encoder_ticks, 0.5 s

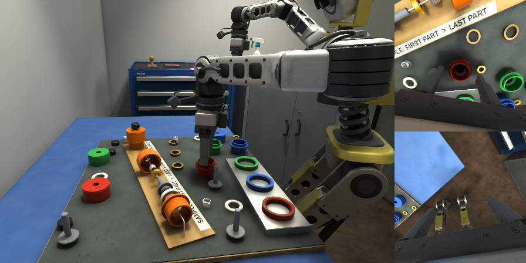R joints 137 38 -123 110 -56 78 -122, 391 -157 1044, 0 0 -100, 0 -100 0, 110. L joints 98 82 -104 115 88 -84 40, 365 377 891, 1 0 -100, 13 -99 0, 70. Torso joints 374. Base. Camera 218 941 1170, 28 -89 -35, -95 -30 3
3603,2475,648,3299,1406,2941,663,110,3163,2978,862,3351,3050,1097,2503,70,374,0,0,2048

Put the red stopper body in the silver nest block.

3604,2474,648,3299,1406,2941,663,110,3122,2971,844,3339,3026,1149,2506,66,374,0,0,2048
